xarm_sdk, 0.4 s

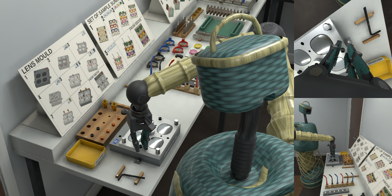R 619 -28 75, 0 0 -100, 16 99 0, 20. Base. Camera -404 477 1115, 72 -37 -59, -47 -88 -1
arm.set_servo_cartesian([618.5, -27.6, 75.2, -179.8, -0.1, 170.7])
arm.set_gripper_position(152)
base.move(0.0, 0.0, 0.0)

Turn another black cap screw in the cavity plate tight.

arm.set_servo_cartesian([618.9, -28.4, 75.2, -179.8, -0.1, 218.2])
arm.set_gripper_position(147)
